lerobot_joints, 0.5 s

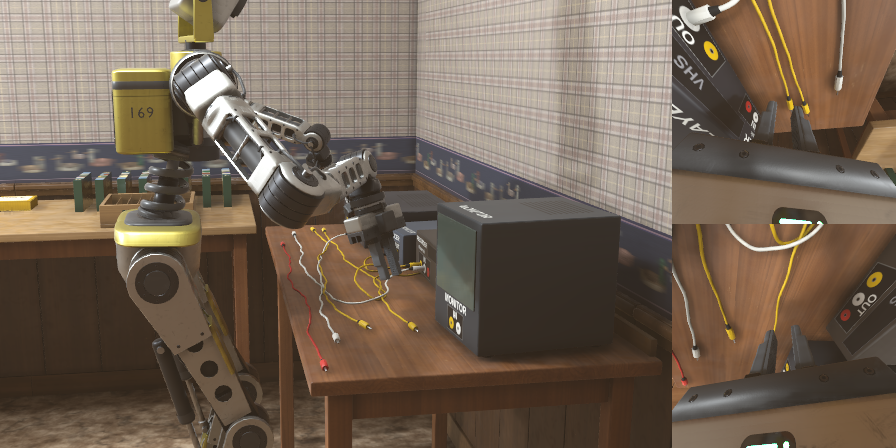R joints 34 49 -58 121 -145 96 -61, 388 -236 85, 26 -20 -94, 85 50 13, 21. L joints 29 78 -51 105 -127 73 -87, 381 472 85, 14 29 -95, -88 48 2, 21. Torso joints 426. Base. Camera 9 -1716 489, 18 96 -20, 98 -18 -1
{"right_j1.pos": 33.8, "right_j2.pos": 49.0, "right_j3.pos": -57.8, "right_j4.pos": 120.5, "right_j5.pos": -145.3, "right_j6.pos": 96.3, "right_j7.pos": -61.4, "right_grip.pos": 19, "left_j1.pos": 28.6, "left_j2.pos": 77.9, "left_j3.pos": -51.3, "left_j4.pos": 104.8, "left_j5.pos": -126.5, "left_j6.pos": 72.7, "left_j7.pos": -87.3, "left_grip.pos": 19, "t1.pos": 425.8, "forward.pos": 0.0, "left.pos": 0.0, "turn_left.pos": 0.0}

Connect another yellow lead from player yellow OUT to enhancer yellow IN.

{"right_j1.pos": 28.6, "right_j2.pos": 57.2, "right_j3.pos": -52.6, "right_j4.pos": 117.1, "right_j5.pos": -143.0, "right_j6.pos": 92.3, "right_j7.pos": -50.7, "right_grip.pos": 19, "left_j1.pos": 29.1, "left_j2.pos": 74.5, "left_j3.pos": -49.8, "left_j4.pos": 93.6, "left_j5.pos": -125.3, "left_j6.pos": 74.4, "left_j7.pos": -75.9, "left_grip.pos": 19, "t1.pos": 425.7, "forward.pos": 0.0, "left.pos": 0.0, "turn_left.pos": 0.0}
